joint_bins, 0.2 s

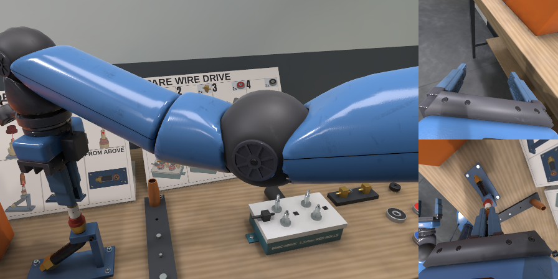R joints -35 65 42 0 -107 168, 619 160 176, 0 0 -100, 73 -69 0, 8. L joints 10 -26 121 -33 -48 -139, 411 367 -18, 63 53 -57, 64 -77 0, 94. Torso joints 618. Base. Camera 177 168 479, 74 -48 -47, -54 -84 -1

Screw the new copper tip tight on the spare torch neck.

128 127 129 128 127 128 63 128 128 128 128 128 128 255 128 128 128 128
